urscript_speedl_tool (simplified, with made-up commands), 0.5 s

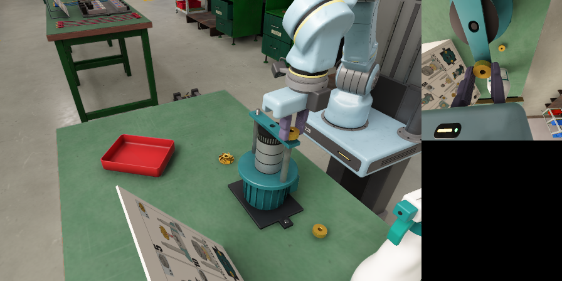R 159 301 456, 0 100 1, 86 0 51, 27. Camera 1364, -1 58 81, 100 2 0

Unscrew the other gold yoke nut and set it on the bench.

speedl(in_tool([0.022, -0.010, 0.000, 0.00, 0.01, -1.93]), a=5)
rq_move(255)
